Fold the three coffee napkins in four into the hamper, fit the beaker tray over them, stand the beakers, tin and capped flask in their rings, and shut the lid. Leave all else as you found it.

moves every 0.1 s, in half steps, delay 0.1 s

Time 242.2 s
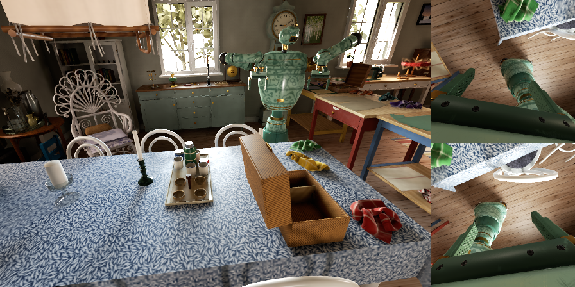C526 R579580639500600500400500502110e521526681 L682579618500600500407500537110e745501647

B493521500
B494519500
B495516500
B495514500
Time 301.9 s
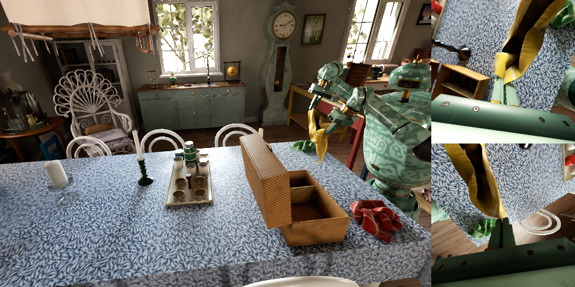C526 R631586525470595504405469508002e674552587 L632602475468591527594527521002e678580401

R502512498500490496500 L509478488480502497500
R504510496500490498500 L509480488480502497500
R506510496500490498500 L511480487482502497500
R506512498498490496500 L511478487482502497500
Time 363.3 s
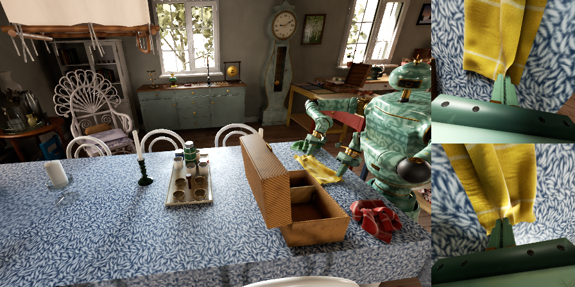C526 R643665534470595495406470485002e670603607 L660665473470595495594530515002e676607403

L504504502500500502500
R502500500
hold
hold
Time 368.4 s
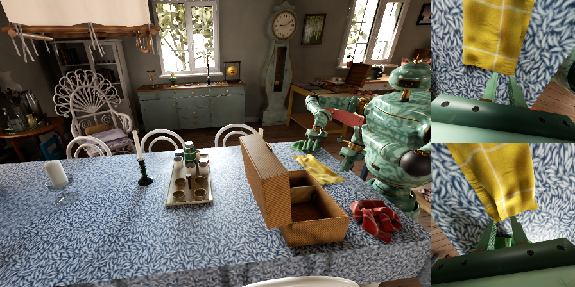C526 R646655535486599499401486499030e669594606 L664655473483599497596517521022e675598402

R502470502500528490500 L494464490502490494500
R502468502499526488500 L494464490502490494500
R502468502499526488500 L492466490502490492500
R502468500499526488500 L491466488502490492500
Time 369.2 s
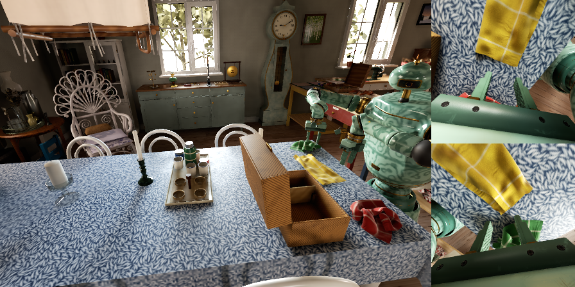C526 R647642536500600500408500540045e669583604 L661641469492600498593508536061e678587399

R500484500500536500500 L494476498504494498500
R500486500500536500500 L492478496504496498500
R500486500500534500500 L492476496504496498500
R500484500500534500500 L494476496504494500500
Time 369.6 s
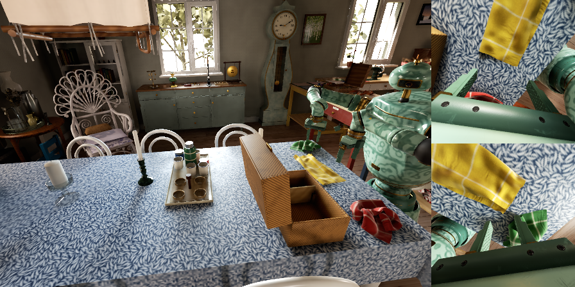C526 R646639536501600500422501563045e670579604 L659636468494600500592506539100e679585398

R500484500500536500500 L494476496504494500500
R500484500500536500500 L494476498504494498500
R498484500500534500500 L494476498504494498500
R498484500500534500500 L492476498504494500500
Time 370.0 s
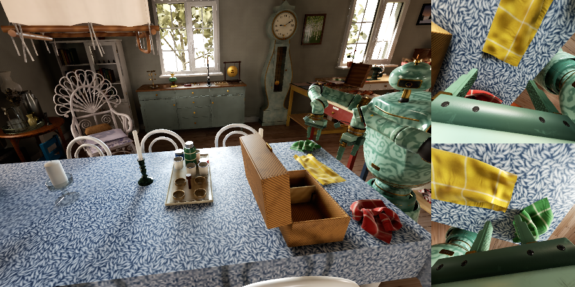C526 R646636536501600500441501581045e671575604 L657631468495600503590503543100e680583397

R500484500500536500500 L494476496504494500500
R502486500500536500500 L494476496504494498500
R500486500500534500500 L494476496504496498500
R498484500500534500500 L492476498504496500500
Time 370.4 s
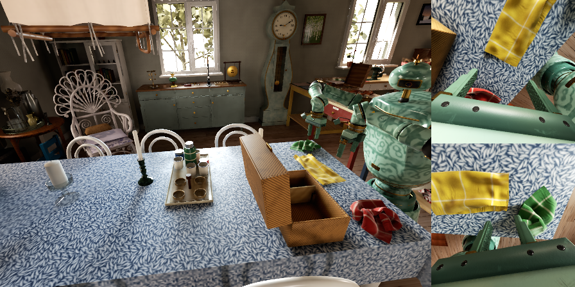C526 R646633536501600499465501594045e672571603 L655626467496600506588501548100e681580396

R500486500500530500500 L494480498502496500500
L498488500
R502498500500504500500 L500496500500498500500
hold
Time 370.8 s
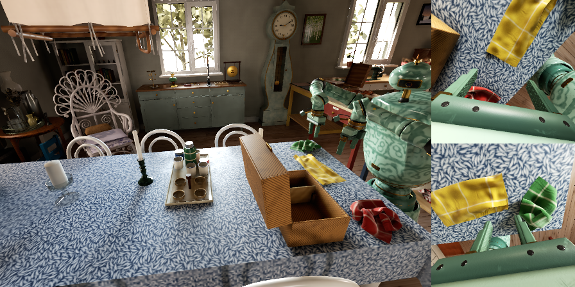C526 R645630536501600499484501599045e673568602 L654622467496600507587500550100e682578396

hold
hold
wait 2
L504500500
hold
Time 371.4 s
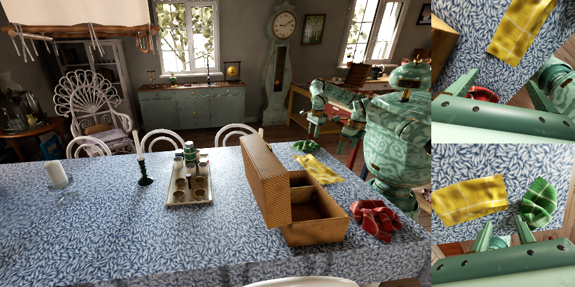C526 R645630536501600499484501599045e673568602 L654622467496600507586500550100e682578396

hold
hold
R492528498500500500495
R484556499498502500500
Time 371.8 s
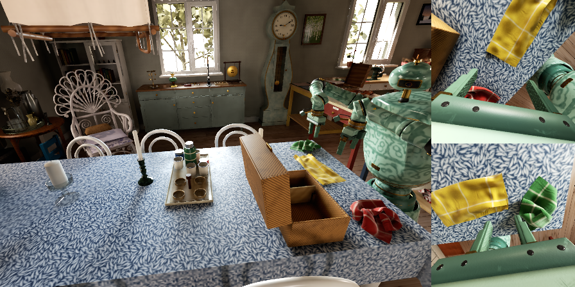C526 R645631536500600499484501599045e673568602 L654622467496600507586500550100e682578396

R480568499
R480566499498502502500
R482564497496502502500
R480566497
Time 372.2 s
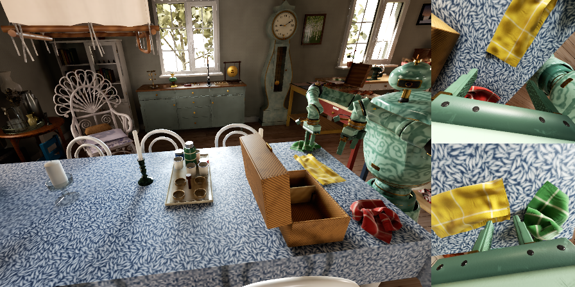C526 R640647535500600498486502599040e668578601 L654622467496600507586500550100e682578396

R480566497496504500500
R482562497
R490538498
hold
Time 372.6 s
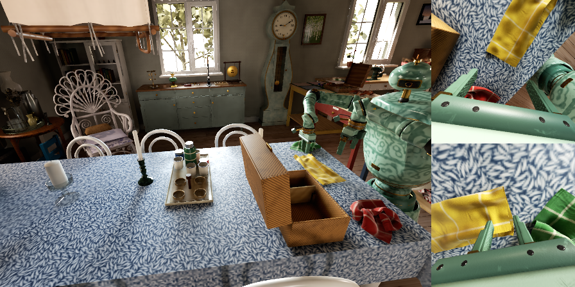C526 R636660535501600496487504599040e666586600 L654622467496600507586500550100e682578396

hold
R500498500
hold
R500504500
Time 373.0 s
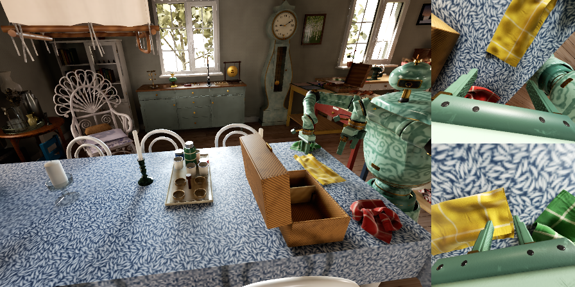C526 R636660535500600496487504599040e666586600 L654622467496600507586500550100e682578396

R502508500
R502510500
R502510500
R500510500
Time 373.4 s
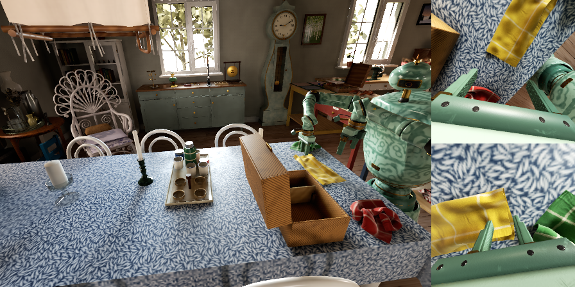C526 R636662535500600496487504599040e666587600 L654622467496600507586500550100e682578396

R500510500
R502510500
R502510500
R502510500498500500500
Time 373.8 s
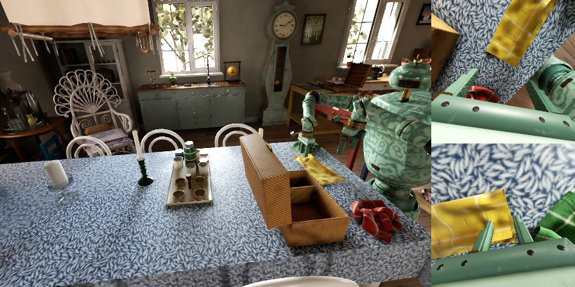C526 R636664535500600496487504599040e665588600 L654622467496600507586500550100e682578396

R500510500
R500510500
R500510500
R502508500
